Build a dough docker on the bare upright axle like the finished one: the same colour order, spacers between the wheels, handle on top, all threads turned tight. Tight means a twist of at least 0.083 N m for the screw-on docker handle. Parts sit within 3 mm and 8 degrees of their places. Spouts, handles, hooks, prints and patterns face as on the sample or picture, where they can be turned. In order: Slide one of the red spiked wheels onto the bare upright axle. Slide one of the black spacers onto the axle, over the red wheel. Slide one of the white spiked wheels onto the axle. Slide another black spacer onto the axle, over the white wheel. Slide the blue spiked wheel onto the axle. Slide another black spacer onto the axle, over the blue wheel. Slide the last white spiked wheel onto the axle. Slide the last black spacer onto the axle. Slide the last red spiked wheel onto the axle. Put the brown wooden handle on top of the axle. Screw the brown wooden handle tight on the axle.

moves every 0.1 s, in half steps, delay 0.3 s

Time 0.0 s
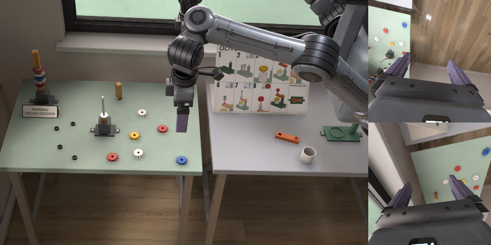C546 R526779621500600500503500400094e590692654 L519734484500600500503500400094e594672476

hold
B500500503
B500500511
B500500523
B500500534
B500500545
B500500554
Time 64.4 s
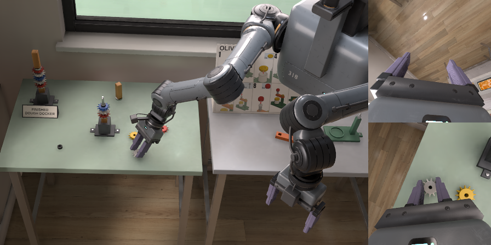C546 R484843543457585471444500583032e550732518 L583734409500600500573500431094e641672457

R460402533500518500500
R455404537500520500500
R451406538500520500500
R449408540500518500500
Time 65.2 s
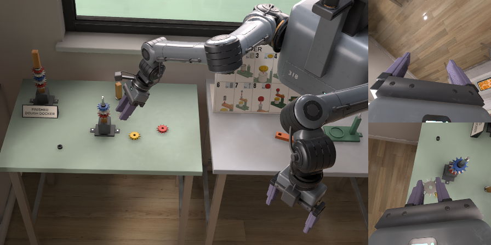C546 R469804556452585480463500593032e547708522 L583734409500600500573500431094e641672456

R442502549e446506541
R463520530501502502500
R485520513
hold
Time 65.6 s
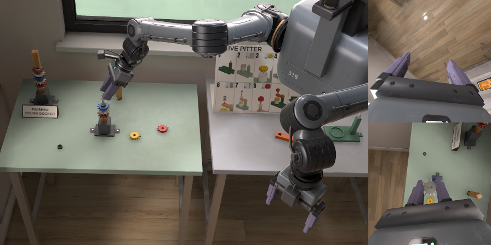C546 R453794568451586485471500596032e537701532 L583734409500600500573500431094e641672456

hold
hold
R499508498
R499514498
R500518500
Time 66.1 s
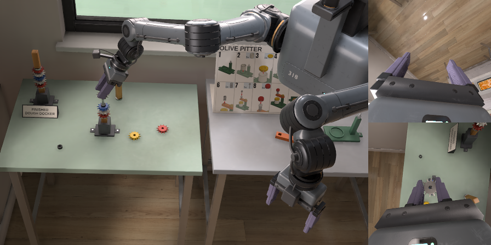C546 R450797571450585485471500596032e532703535 L583734409500600500573500431094e641672457

R500520500
R500528500
R500534500
R500530500
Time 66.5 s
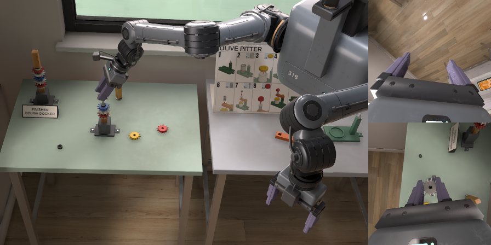C546 R450800571450585485471500596032e531705535 L583734409500600500573500431094e641672457

R500520500
R500510500
hold
hold
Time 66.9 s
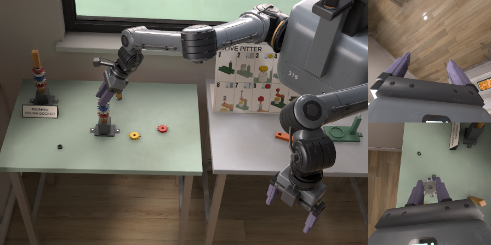C546 R450806571450585485471500596032e530709535 L583734409500600500573500431094e641673457

R500500500500500500515
hold
hold
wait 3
R499496498
